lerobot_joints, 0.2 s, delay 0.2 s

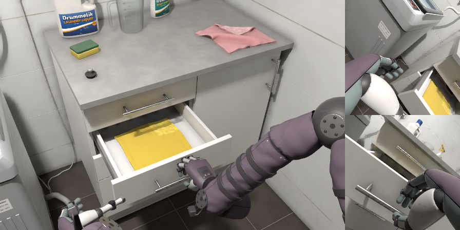R joints -6 43 7 121 23 -57 -32, 653 -125 50, 53 0 -85, 85 -1 53, 18, tips 15 29 138, 20 62 140, 4 61 139, -13 65 135, -28 63 121. L joints 25 9 30 134 24 -20 51, 583 168 212, 59 -73 -36, -60 -69 41, 114, tips 15 24 137, 21 -109 141, 4 -109 141, -13 -110 136, -28 -111 118. Torso joints 291. Camera 94 232 886, 67 -37 -65, -47 -88 1
{"right_j1.pos": -5.7, "right_j2.pos": 42.7, "right_j3.pos": 6.8, "right_j4.pos": 121.0, "right_j5.pos": 22.6, "right_j6.pos": -56.7, "right_j7.pos": -32.0, "right_grip.pos": 16, "right_thumb_x.pos": 14.9, "right_thumb_y.pos": 28.9, "right_thumb_z.pos": 138.3, "right_index_x.pos": 20.2, "right_index_y.pos": 62.2, "right_index_z.pos": 139.8, "right_middle_x.pos": 3.9, "right_middle_y.pos": 61.3, "right_middle_z.pos": 139.5, "right_ring_x.pos": -12.7, "right_ring_y.pos": 65.4, "right_ring_z.pos": 135.5, "right_little_x.pos": -27.7, "right_little_y.pos": 63.1, "right_little_z.pos": 120.5, "left_j1.pos": 25.1, "left_j2.pos": 9.2, "left_j3.pos": 30.3, "left_j4.pos": 134.0, "left_j5.pos": 23.5, "left_j6.pos": -20.2, "left_j7.pos": 51.3, "left_grip.pos": 100, "left_thumb_x.pos": 15.0, "left_thumb_y.pos": 24.4, "left_thumb_z.pos": 137.4, "left_index_x.pos": 21.1, "left_index_y.pos": -109.3, "left_index_z.pos": 140.6, "left_middle_x.pos": 4.0, "left_middle_y.pos": -109.3, "left_middle_z.pos": 140.5, "left_ring_x.pos": -12.6, "left_ring_y.pos": -110.0, "left_ring_z.pos": 135.9, "left_little_x.pos": -28.0, "left_little_y.pos": -111.1, "left_little_z.pos": 118.1, "t1.pos": 290.7}

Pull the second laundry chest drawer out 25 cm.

{"right_j1.pos": -11.2, "right_j2.pos": 27.6, "right_j3.pos": 5.3, "right_j4.pos": 125.5, "right_j5.pos": 37.6, "right_j6.pos": -42.7, "right_j7.pos": -41.7, "right_grip.pos": 52, "right_thumb_x.pos": 14.9, "right_thumb_y.pos": 4.4, "right_thumb_z.pos": 139.4, "right_index_x.pos": 20.6, "right_index_y.pos": 78.9, "right_index_z.pos": 140.5, "right_middle_x.pos": 3.9, "right_middle_y.pos": 79.3, "right_middle_z.pos": 140.6, "right_ring_x.pos": -12.7, "right_ring_y.pos": 79.8, "right_ring_z.pos": 135.9, "right_little_x.pos": -27.7, "right_little_y.pos": 82.7, "right_little_z.pos": 120.4, "left_j1.pos": 25.1, "left_j2.pos": 9.2, "left_j3.pos": 30.2, "left_j4.pos": 133.9, "left_j5.pos": 23.7, "left_j6.pos": -20.1, "left_j7.pos": 51.1, "left_grip.pos": 100, "left_thumb_x.pos": 15.0, "left_thumb_y.pos": 24.4, "left_thumb_z.pos": 137.4, "left_index_x.pos": 21.1, "left_index_y.pos": -109.3, "left_index_z.pos": 140.6, "left_middle_x.pos": 4.0, "left_middle_y.pos": -109.3, "left_middle_z.pos": 140.5, "left_ring_x.pos": -12.6, "left_ring_y.pos": -110.0, "left_ring_z.pos": 135.9, "left_little_x.pos": -28.0, "left_little_y.pos": -111.1, "left_little_z.pos": 118.1, "t1.pos": 290.4}
